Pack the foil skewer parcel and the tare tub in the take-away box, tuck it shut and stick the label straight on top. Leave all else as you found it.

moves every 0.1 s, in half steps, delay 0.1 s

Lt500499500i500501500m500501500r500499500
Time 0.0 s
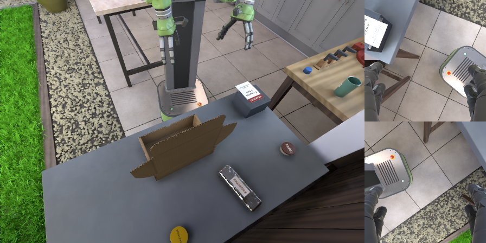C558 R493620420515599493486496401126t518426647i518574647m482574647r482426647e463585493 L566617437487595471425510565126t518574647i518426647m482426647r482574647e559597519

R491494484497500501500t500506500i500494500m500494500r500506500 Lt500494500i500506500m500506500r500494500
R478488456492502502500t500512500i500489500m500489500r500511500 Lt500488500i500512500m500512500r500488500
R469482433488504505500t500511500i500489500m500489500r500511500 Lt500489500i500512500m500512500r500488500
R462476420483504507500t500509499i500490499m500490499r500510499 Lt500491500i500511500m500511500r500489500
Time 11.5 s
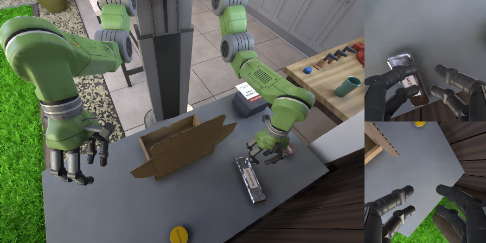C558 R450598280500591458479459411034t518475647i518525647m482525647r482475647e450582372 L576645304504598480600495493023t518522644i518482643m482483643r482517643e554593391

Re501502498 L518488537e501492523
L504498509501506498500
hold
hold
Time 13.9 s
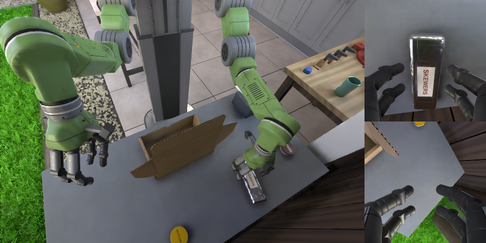C558 R450599279500591458479459411034t518475647i518525647m482525647r482475647e450582371 L566653293503599483598500522064t518540646i518460646m482460647r482540647e552590380

L501524503
L501512503
hold
hold
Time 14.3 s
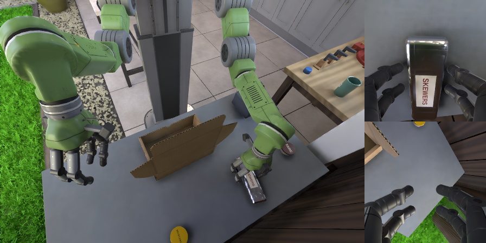C558 R450598280500591458479459411034t518475647i518525647m482525647r482475647e450582372 L567658293503598483598500522066t518541646i518459646m482459647r482541647e552591380

Lt500494500i500506500m500506500r500494500
Lt500489500i500511500m500511500r500489500
Lt500488500i500512500m500512500r500488500
Lt500497500i500504500m500503500r500497500
Lt500498499i500505499m500506499r500495499
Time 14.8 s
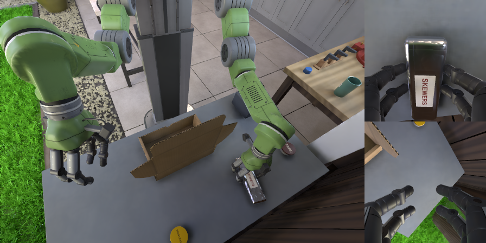C558 R450598279500591458479459411034t518475647i518525647m482525647r482475647e450582372 L566658293503598483598501522051t518533647i518466646m482466647r482533647e552591380

L499500502t500493498i500511498m500513497r500489497
Lt500490498i500515497m500517496r500485496
Lt500490498m500515496
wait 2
L507476513497506496500
L516452529495512493500
L527442556492516489500
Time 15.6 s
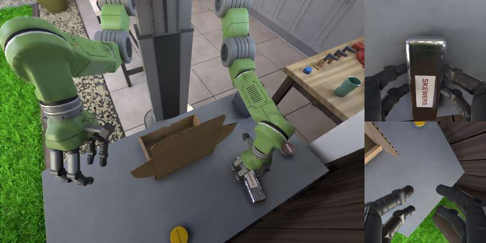C558 R450598279500591458479459411034t518475647i518525647m482525647r482475647e450582372 L566658294503599483598500521047t518531646i518468646m482468646r482532646e552591382

L535444578489520487500
L532446591492522486500
L528450595493524487500
L521454596495524488500
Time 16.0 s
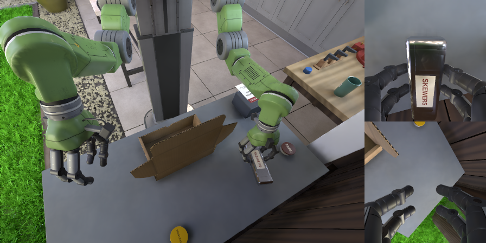C558 R450598280500591458479459411034t518475647i518525647m482525647r482475647e450582372 L573645309509596475599492506047t518531646i518468646m482469646r482532646e550596399

L512456595496526486500
L501456598499528486500
L488458601501530487500
L472462597502534488500
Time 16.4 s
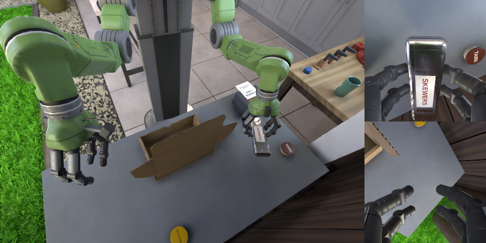C558 R450598279500591458479459411034t518475647i518525647m482525647r482475647e450582371 L576636330513594469598482487047t518531646i518468646m482469646r482531646e546598420

L455468590506538489500
L435474576508544489500
L417480560510546490500
L407488533513546493500
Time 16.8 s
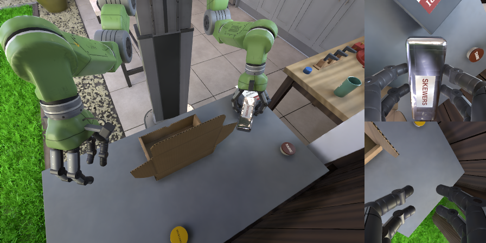C558 R450598280500591458479459411034t518475647i518525647m482525647r482475647e450582371 L566629349512594469588475460047t518531646i518468646m482469646r482531646e541594440

L398496510514546496500
L396502491513546501500
L398506474512544502500
L404508459513540505500
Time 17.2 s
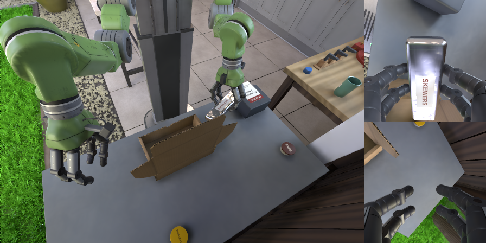C558 R450598280500591458479459411034t518475647i518525647m482525647r482475647e450582371 L547628353508596473571476434047t518531646i518468646m482469646r482531646e546592441

L407510449512538507500
L412510440511538508500e481494410
L417512434510538510500e476490407
L424512426509538512500
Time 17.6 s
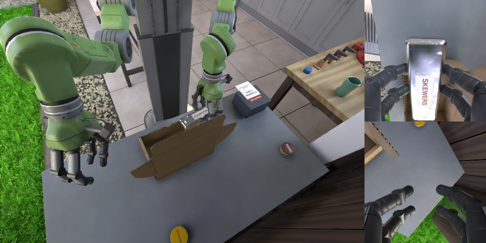C558 R450598279500591458479459411034t518475647i518525647m482525647r482475647e450582371 L525631342498599484546487412047t518531646i518468646m482469646r482531646e544592423

L431514426511536513500
L445512433508536514500
L463510448507532513500
L480504473502518508500
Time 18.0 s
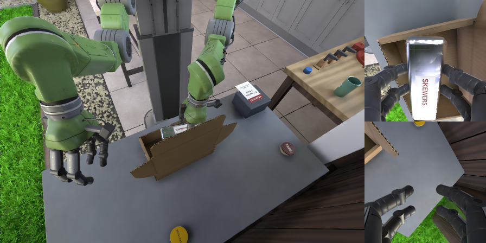C558 R450599279500591458479459411034t518475647i518525647m482525647r482475647e450582372 L510635326487599495520498402047t518531646i518468646m482469646r482531646e538589402

L495496493500506504500
hold
L503496504496500503500
L501498503
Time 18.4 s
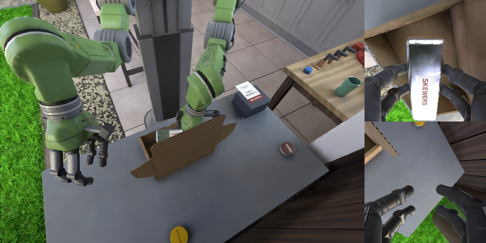C558 R450599279500591458479459411034t518475647i518525647m482525647r482475647e450582372 L507636323483599499512501401047t518531646i518468646m482469646r482531646e537588397

hold
hold
hold
hold
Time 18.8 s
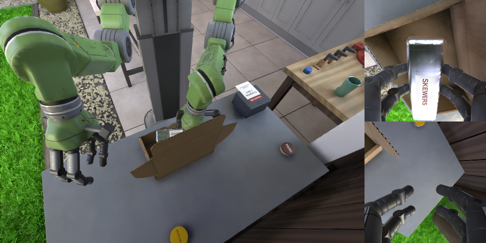C558 R450599279500591458479459411034t518475647i518525647m482525647r482475647e450582372 L507636323482598498512500401047t518531646i518468646m482469646r482531646e537588398

R502496505
hold
hold
hold
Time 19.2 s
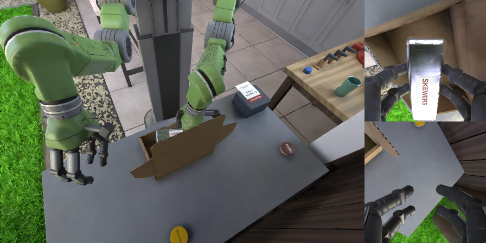C558 R450598280500591458479459411034t518475647i518525647m482525647r482475647e450582372 L507636323482598498512500401047t518531646i518468646m482469646r482531646e537588398

Re501506494 L502524501e499516497
L501548503
L501558503500500500500
L500556500
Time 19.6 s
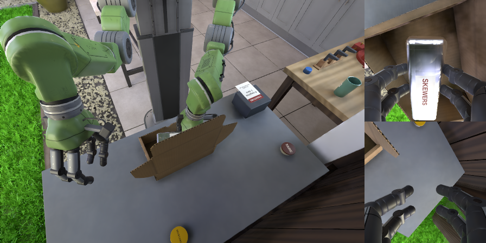C558 R450598280500591458479459411034t518475647i518525647m482525647r482475647e450583371 L507643323482598498512500401047t518531646i518468646m482469646r482531646e537591398

L501554503
L501544503
L503536504
L503528504
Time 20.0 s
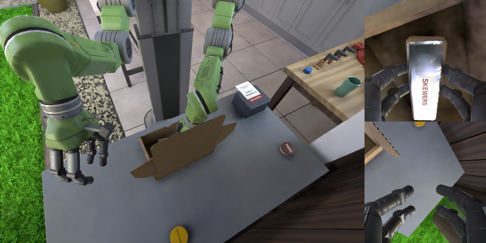C558 R450598280500591458479459411034t518475647i518525647m482525647r482475647e450583371 L507654323483598498512500401047t518531646i518469646m482469646r482531646e537594399

L501514503
hold
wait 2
Lt500495499i500506499m500507499r500493499
Lt500501500i500501500m500501500r500499500
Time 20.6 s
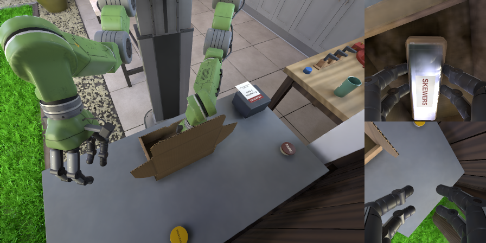C558 R450598280500591458479459411034t518475647i518525647m482525647r482475647e450583371 L507657323482598498512500401047t518531646i518469646m482469646r482531646e537596399

Li500499500m500499500r500501500
Lt500502500i500499500m500499500r500501500
Lt500502500i500498500m500498500r500502500
L501500503t500502500i500497500m500498500r500502500
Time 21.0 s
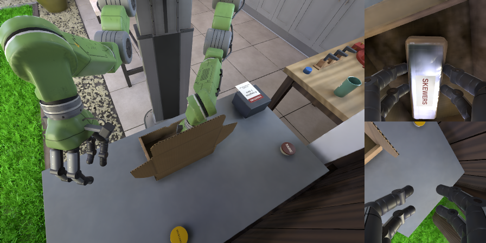C558 R450598280500591458479459411034t518475647i518525647m482525647r482475647e450583371 L507657323482598498512500401051t518534646i518467646m482467646r482534646e537596399

Lt500502500i500497500m500497500r500503500
Li500498500m500498500r500502500
L502482501
L502454501t500501500m500499500
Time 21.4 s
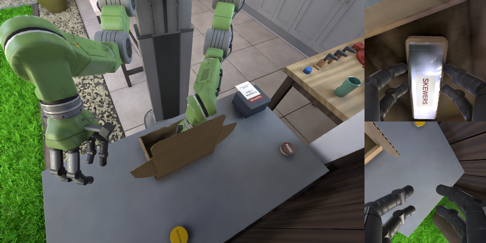C558 R450598280500591458479459411034t518475647i518525647m482525647r482475647e450583371 L507658323482598498512500401056t518536646i518464646m482464646r482536646e537596399

L503438504500496500500
L505434507499490497500
L521434520493476496500
L546440541485456494500
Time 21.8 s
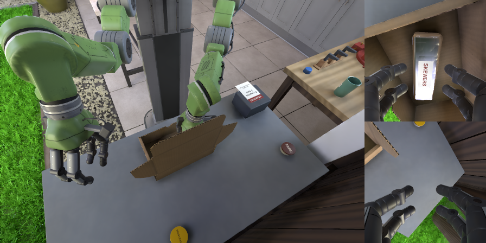C558 R450598280500591458479459411034t518475647i518525647m482525647r482475647e450583371 L508644323484599495518498402057t518537646i518464646m482464646r482536646e538593400

L566444554480444496500
L576446557479440497500
L583452552479438500500
L589460546480438503500
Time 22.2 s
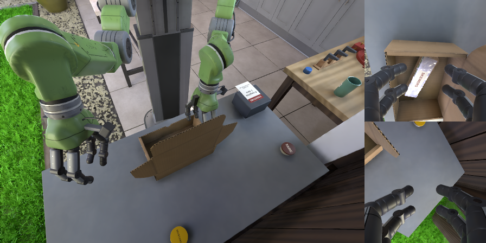C558 R450598280500591458479459411034t518475647i518525647m482525647r482475647e450583371 L520633333491597477551485415057t518537646i518464646m482464646r482536646e543595419

L590470536483436507500
L590478527485434510500
L593486514486434513500
L594496504487436516500
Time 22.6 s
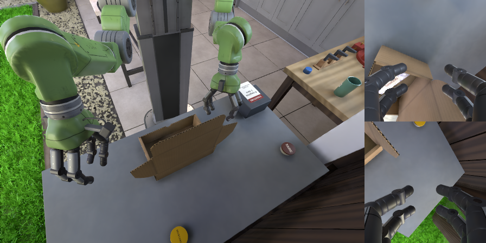C558 R450598280500591458479459411034t518475647i518525647m482525647r482475647e450583371 L542625340501592461588481457057t518537646i518464646m482464646r482536646e545596435

L596504491490436518500
L600510480495436518500
L600516471499438518500
L602520464502442517500
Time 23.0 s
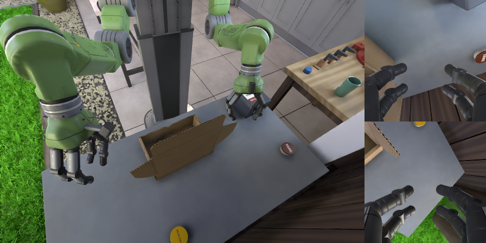C558 R450598280500591458479459411034t518475647i518525647m482525647r482475647e450583371 L563626337508590458600493503057t518537646i518464646m482464646r482536646e543598435

L602522460503444515500
L600524459506448515500
L601524462509452512500
L600526464512454511500
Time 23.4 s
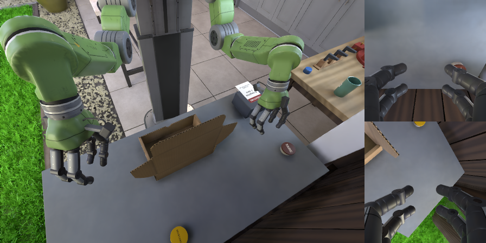C558 R450598280500591458479459411034t518475647i518525647m482525647r482475647e450583371 L585632328512593465591504541057t518537646i518464646m482464646r482536646e547600419

L600530464515456510500
L600536468518456508500
L585542474518460505500
L561550481514468503500
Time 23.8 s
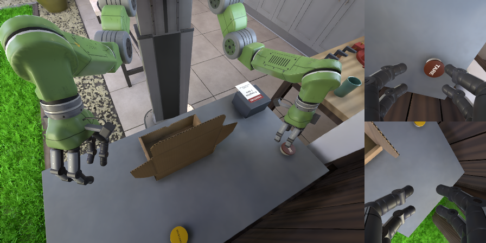C558 R450598280500591458479459411034t518475647i518525647m482525647r482475647e450583371 L606639321513597481572504569057t518537646i518464646m482464646r482536646e559596400

L533542490511478501500
L513520498
hold
L498498504498500499500
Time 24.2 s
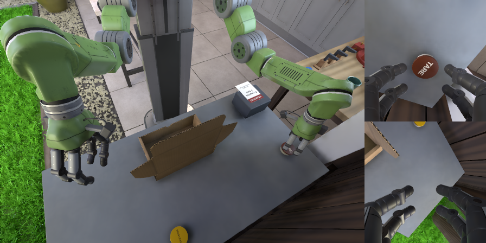C558 R450598280500591458479459411034t518475647i518525647m482525647r482475647e450583371 L613647319513599490563500578057t518537646i518464646m482464646r482536646e565593392

hold
L502512501
L505532498
L505542498
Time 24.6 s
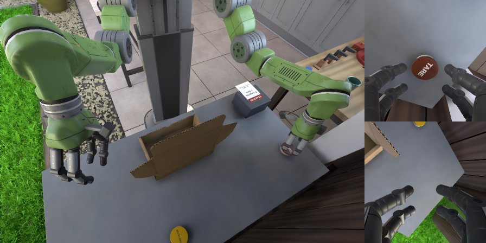C558 R450598280500591458479459411034t518475647i518525647m482525647r482475647e450583371 L613649319514598489563500578057t518537646i518464646m482464646r482536646e565594392

L503536499
L500530500
L499526502
L499518502
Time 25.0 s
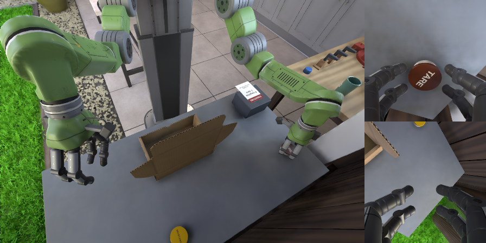C558 R450598280500591458479459411034t518475647i518525647m482525647r482475647e450583371 L614657319513599489563500578057t518537646i518464646m482464646r482536646e565595392

L499506502
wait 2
Lt500497500i500503500m500503500r500497500
Lt500492500i500508500m500508500r500492500
Lt500488500i500512500m500512500r500488500
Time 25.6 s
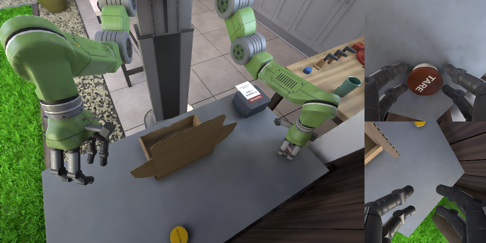C558 R450598280500591458479459411034t518475647i518525647m482525647r482475647e450583371 L614658319514598489563500578056t518536646i518464646m482464646r482536646e565595392

Lt500489500i500511500m500511500r500489500
Lt500498499i500504499m500505499r500495499
Lt500498498i500506498m500509497r500491497
L498496504i500505498
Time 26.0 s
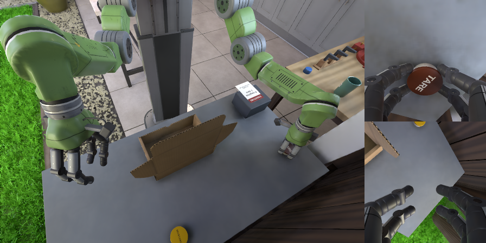C558 R450598280500591458479459411034t518475647i518525647m482525647r482475647e450583371 L614658319514598489563500578036t518526646i518474646m482471647r482528647e565595392

L486474508496502500500i500504499m500508498r500492498
L470452518490506501500t500497500i500505499m500509498r500491498
L446444532487508502500t500496500i500506499m500510498r500490498
L426446544485510503500t500495499i500507498m500511497r500488497
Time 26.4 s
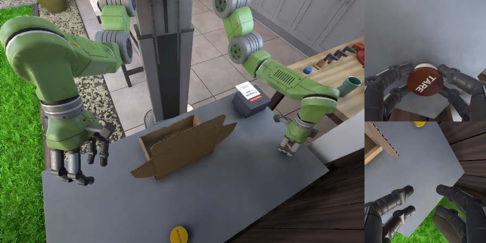C558 R450598280500591458479459411034t518475647i518525647m482525647r482475647e450583371 L611653320513598485564503577034t518526645i518475645m482472646r482528646e562597396

L415450547485512503500
L411452545486510501500i500507498m500511497
L412454543487510502500
L411456542489510503500m500509498r500491498
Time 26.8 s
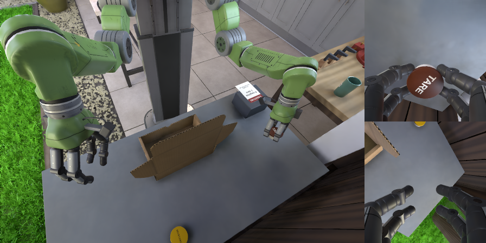C558 R450598280500591458479459411034t518475647i518525647m482525647r482475647e450583371 L593642329511596473570512571032t519524645i518476645m482474645r482525646e551601412

L408458539490512501500
L407458536491512500500
L403462531491512500500
L398464524493512501500
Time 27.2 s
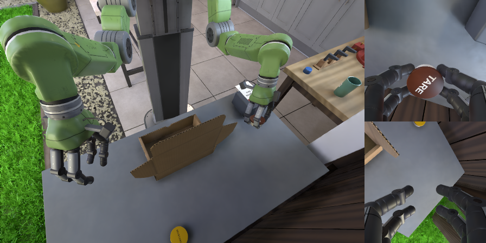C558 R450598280500591458479459411034t518475647i518525647m482525647r482475647e450583371 L573633337508593465575517564032t519524645i518476645m482474645r482526646e544601428

L397472512496512500500
Re500502500 L395478500498512499500e511490513
L394486485500512500500
L396494473503512499500
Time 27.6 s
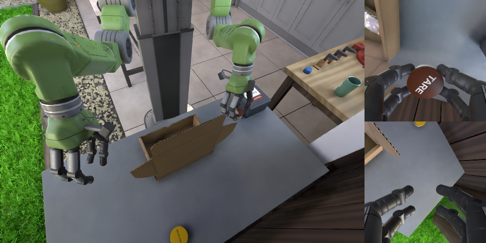C558 R450598280500591458479459411034t518475647i518525647m482525647r482475647e450583371 L554627340507592461580519557032t519524645i518476645m482474645r482526646e544599435

L399502460505510498500
L403506452508508498500
L405512445510508499500
L409514441510508499500
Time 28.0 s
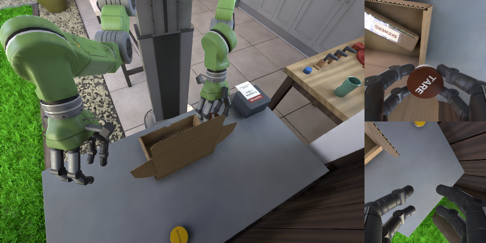C558 R450598280500591458479459411034t518475647i518525647m482525647r482475647e450583371 L530626332506593464584514552032t519524645i518476645m482474645r482526646e544599423

L414516437510508499500
L416518433513506498500
L418522432514506499500
L420522433514506499500
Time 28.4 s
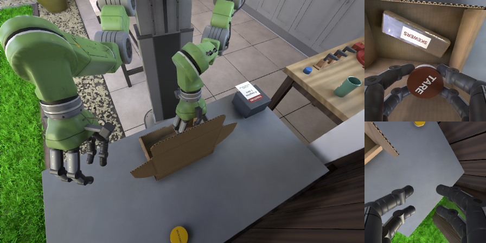C558 R450598280500591458479459411034t518475647i518525647m482525647r482475647e450583371 L511631318507596472587507549032t519524645i518476645m482474645r482526646e535596402

L433520443514506499500
L451516457513506501500
L473510478
L491502495502500501500
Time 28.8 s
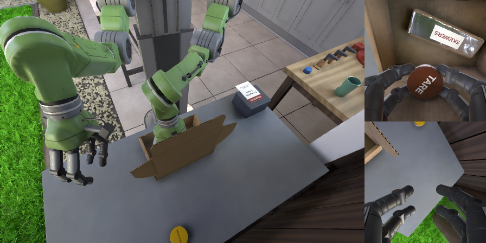C558 R450598279500591458479459411034t518475647i518525647m482525647r482475647e450583371 L496636305508598484589500546032t519524645i518476645m482474645r482526646e524588384

Lt500498500i500505499m500506499r500493499
Lt500499500i500503500m500504500r500495499
L502502501
L502524501r500495499
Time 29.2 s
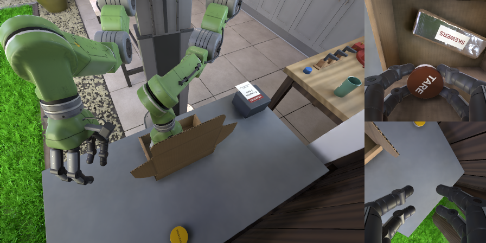C558 R450598280500591458479459411034t518475647i518525647m482525647r482475647e450583371 L495636305508598485589500546033t519525646i518476645m482474646r482526646e523587383

L502546501m500505499
L502558501i500504499m500506499
L501558503t500497499i500506498m500507498r500493498
L502554505t500496499i500507498m500509498r500492498
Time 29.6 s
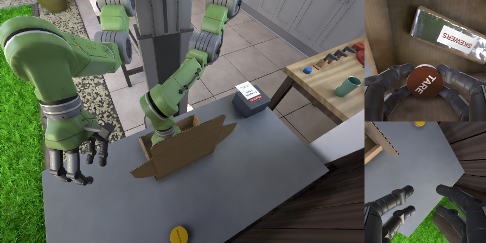C558 R450598280500591458479459411034t518475647i518525647m482525647r482475647e450583371 L495645304508599485589499546033t519525646i518476646m482474646r482526646e524589383

L503544504i500507498r500491498
L501536503
L501528503
L501514503
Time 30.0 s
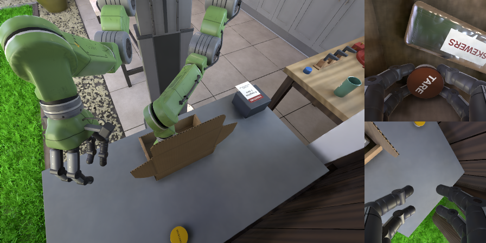C558 R450598280500591458479459411034t518475647i518525647m482525647r482475647e450583371 L495656305508599485589499546032t519524645i518476645m482475646r482526646e524591383

Lt500497499i500504499m500506498r500493498
Lt500499500i500502500m500504499r500495499
hold
Lm500503499r500496499
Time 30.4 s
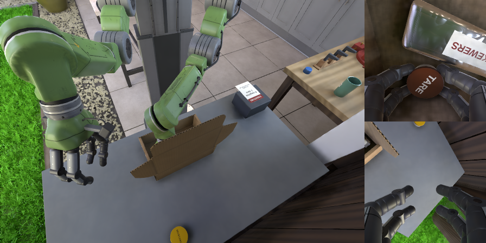C558 R450598280500591458479459411034t518475647i518525647m482525647r482475647e450583371 L495658305508598485589500546033t519524645i518476645m482474646r482526646e524592384

Lt500499500i500501500m500501500r500499500
Lt500500499i500500499m500499500r500501500
Lt500501500i500499500r500501500
Lt500502500i500498500m500498500r500502500
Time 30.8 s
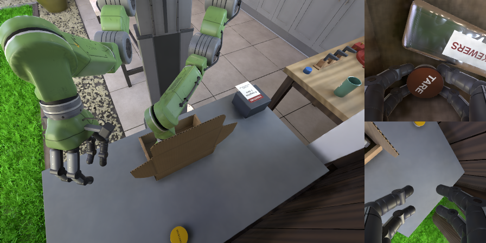C558 R450598280500591458479459411034t518475647i518525647m482525647r482475647e450583371 L495658305508598485589500546034t519525646i518475646m482473646r482527646e524592384

Lt500503500i500498500m500498500r500502500
Lt500506500i500493500m500495500r500506500
Lt500506500m500495500
Lt500505501i500494501
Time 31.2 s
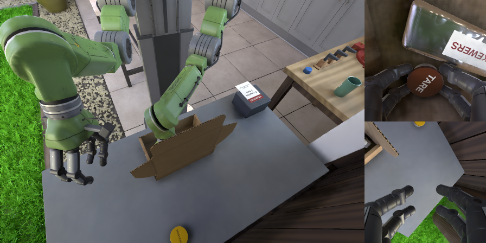C558 R450598280500591458479459411034t518475647i518525647m482525647r482475647e450583371 L495658305508598485589500546041t519529645i518472646m482470646r482530646e524592384

hold
L502496501
L502472501m500499500
L501444503
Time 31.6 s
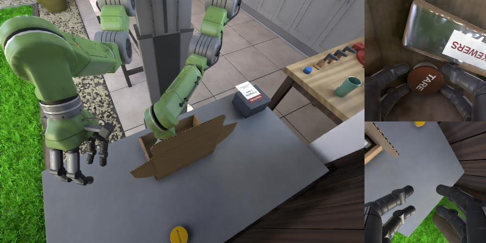C558 R450598280500591458479459411034t518475647i518525647m482525647r482475647e450583371 L495657305508599485589500546051t519534646i518466647m482467646r482533646e524592384

L502432505497506501500
L507432513497512501500
L522432535495528502500
L539432558490542501500
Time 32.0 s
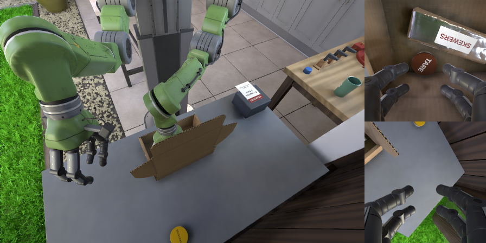C558 R450598280500591458479459411034t518475647i518525647m482525647r482475647e450583371 L496642306506598482592502539051t519534646i518466647m482466646r482533646e525591386

L551432569489548499500
L556432569488548498500
L557436566487546495500
L562436561487546491500
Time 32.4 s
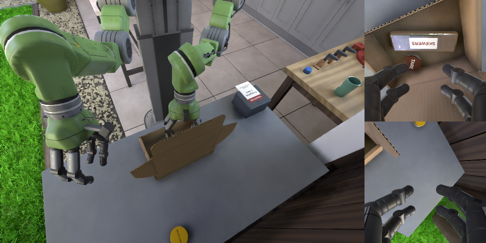C558 R450598280500591458479459411034t518475647i518525647m482525647r482475647e450583371 L507627320497596471600504504051t519534646i518466647m482466646r482533646e534595402

L568436555486548488500
L572438548485550485500
L579440539486554481500
L586442531484556475500
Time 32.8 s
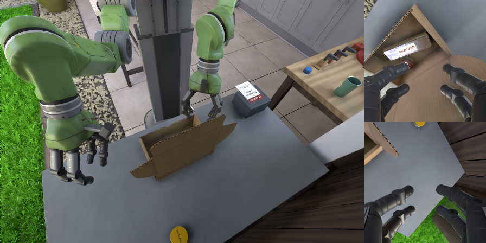C558 R450598280500591458479459411034t518475647i518525647m482525647r482475647e450583371 L521613331494592462595493468051t519534646i518466647m482466646r482533646e542595418

L589448517484554471500
L589452503484554466500
L593458489486552463500
L596462479486550458500
